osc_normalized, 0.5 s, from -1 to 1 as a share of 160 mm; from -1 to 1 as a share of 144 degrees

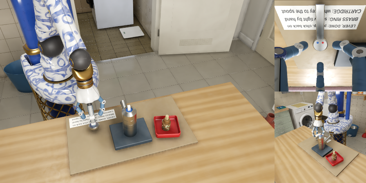R 442 -16 77, 18 -6 -98, 77 63 10, 61, tips 0 -39 146, 34 19 147, -34 19 147. Camera 1063 -245 781, -60 44 -67, 60 80 -1

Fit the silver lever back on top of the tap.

[0.031, -0.013, -0.205, 0.000, 0.000, 0.000, 0.14, 0.000, 0.000, 0.000, 0.000, 0.000, 0.000, 0.000, 0.000, 0.000]
